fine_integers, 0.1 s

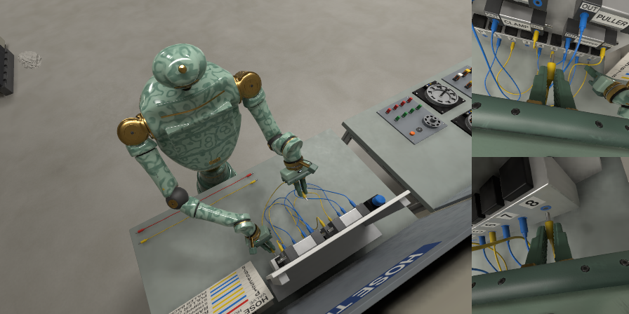R 595 48 62, 61 35 -71, 0 -90 -44, 12. L 497 229 314, 62 0 -79, 0 -100 0, 12. Base. Camera 673 -94 1132, -47 18 -86, 46 88 -6
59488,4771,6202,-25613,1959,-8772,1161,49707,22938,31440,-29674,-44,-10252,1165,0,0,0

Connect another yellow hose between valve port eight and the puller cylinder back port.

60693,4728,6269,-25609,1986,-8682,0,49701,22902,31430,-29678,-42,-10251,0,-1,3,1
